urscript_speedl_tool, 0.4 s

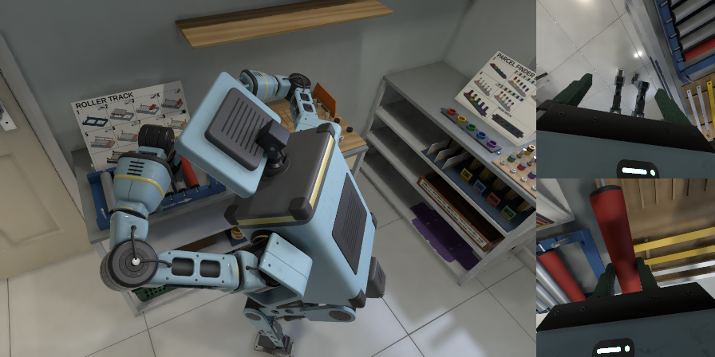R -94 974 1102, 0 100 1, 90 0 44, 37. L -231 815 641, 0 100 0, 31 0 95, 110. Base. Camera 1880, 5 75 66, 100 -7 0

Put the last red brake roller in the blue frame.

speedl(in_tool([-0.084, -0.218, 0.000, 0.00, 0.00, 0.00]), a=5) # right
rq_move(192) # right
speedl(in_tool([0.000, 0.000, 0.000, 0.00, 0.00, 0.00]), a=5) # left
rq_move(0) # left
set_base([0.000, 0.000, 0.000])
